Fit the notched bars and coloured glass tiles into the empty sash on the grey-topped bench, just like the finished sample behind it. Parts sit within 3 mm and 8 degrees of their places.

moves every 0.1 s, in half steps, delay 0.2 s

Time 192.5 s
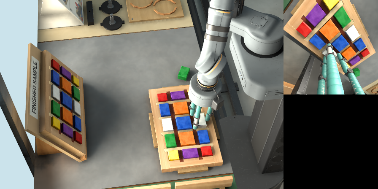C553 R541828464497600501401497488048e555713504

R500506500
hold
hold
R500502500500502500510
R500502500500502500505
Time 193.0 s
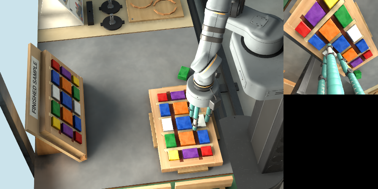C553 R541830464500600499401500488048e554713504

hold
hold
R500492500
R500476504
R495468529500504500500
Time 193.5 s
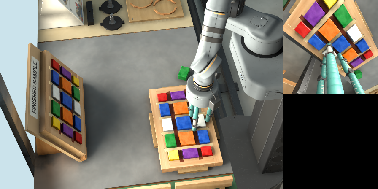C553 R541830464500600499401500489053e554714504

R489470566500512500500
R483478601502520501500
R481488619502528501500
R479496625501532498500
R478498627501536498500
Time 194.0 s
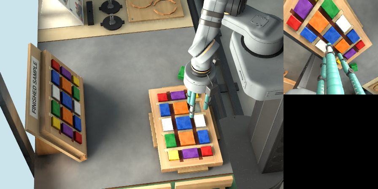C553 R539823477499600499400499497053e556708516

R480500627503534499500
R481504624503532499500
R483508607503526499500
R487512580503516499500e507506537
R492514549502508501500e501506521
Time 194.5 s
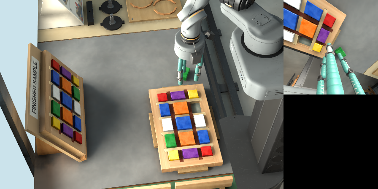C553 R533823510500600499404500527053e559703537

R497514525502504501500e493504506
R497512507e495506497
Re495502496
R500500500
hold
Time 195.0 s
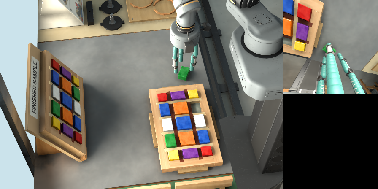C553 R530827523500600499406501535053e559704543

hold
R497516501502498501506
R496530500
R496530500500498500500
R498520499
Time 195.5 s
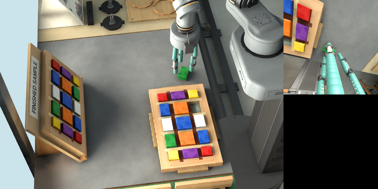C553 R530828523500600500406500535054e557705542

R500510500
hold
R500500500
hold
hold
hold
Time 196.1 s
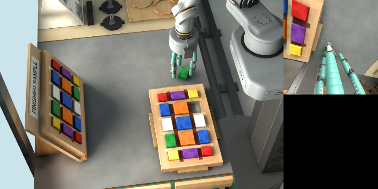C553 R530833523500600500406500534060e554707539

R500500500500500500483
hold
hold
hold
hold
hold
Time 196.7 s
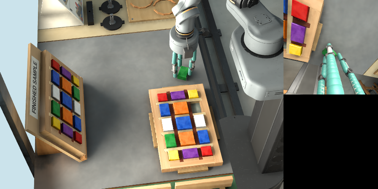C553 R530833523500600500406500534049e554707539

R500500500500500500493
hold
R500492500
R500478500
R502460490500498500500
R505446471502494501500
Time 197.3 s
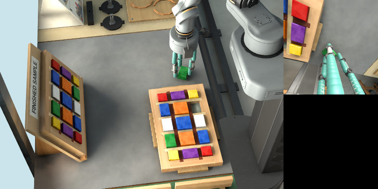C553 R530832523500600500406500534048e554707540

R510448441504484502500
R516464410505472503500
R523482391506462505500
R524494383506458507500
R524502389504462506500e497516428
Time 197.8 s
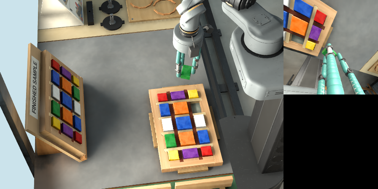C553 R532820511498600502403497523048e561702538

R520506401502468505500
R516508424501476503500
R511508448499486502500
R506510469499494502500
R503510488
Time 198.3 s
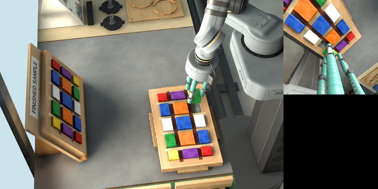C553 R538820486491599505401492493048e560706519

R502506496
hold
hold
R498508499
R498514499498500499500
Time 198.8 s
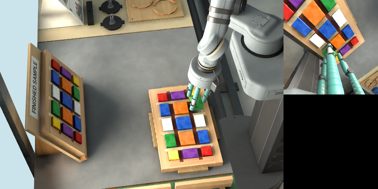C553 R539823480490599505401491488048e559707516

R499516502
R500514500
R503508499
R504504495
R503506499496500494500
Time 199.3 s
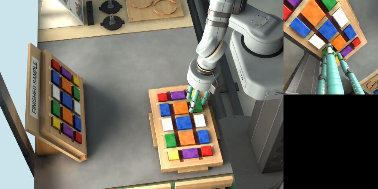C553 R539826480491599504401491488048e559708514

R499508502494500488500
R498512504493500486500
R498514504494500490500
R500512504
R501512503
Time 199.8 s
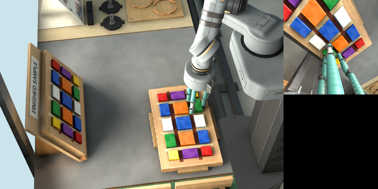C553 R539828480498600500401499489048e556709514

hold
R499512502502500496500
hold
hold
R502502501499500502510
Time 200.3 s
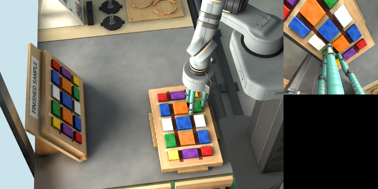C553 R539830480500600500401500489048e555710514

R502502501500500500505
hold
hold
R500498500
R498490499
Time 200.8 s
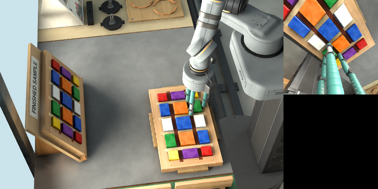C553 R539830480500600500401500489053e554710514

R498478499
R501466498
R500464500
R500476500
R500492500500500500500
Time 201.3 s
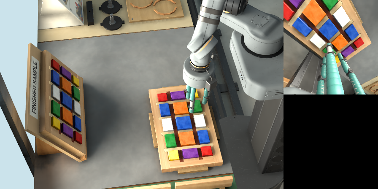C553 R539825480500600499401499489053e556708516

hold
hold
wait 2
R500478500500500500540
R500452500500500500540
R498422499500500500540
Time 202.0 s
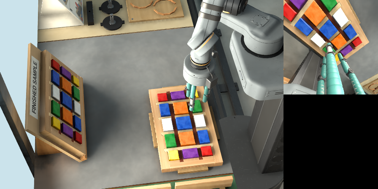C553 R539822480500600500401500489053e556707518

R498406499500500500540
R498404499500500500536
R500414500
R500436500
R498460499
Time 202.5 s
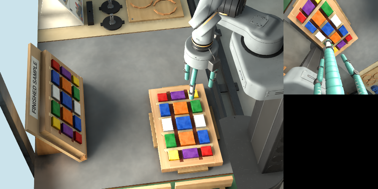C553 R539800480499600498401499488086e560700529

R498482499
hold
hold
hold
hold
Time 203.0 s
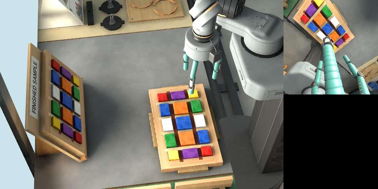C553 R539793480500600499401500488100e562699532

hold
hold
hold
hold
hold
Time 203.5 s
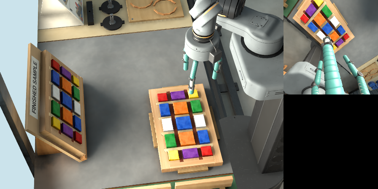C553 R539793480500600499401500488100e561699532

hold
hold
hold
hold
hold
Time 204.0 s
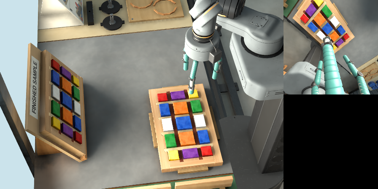C553 R539793480500600499401500488100e561699532

done
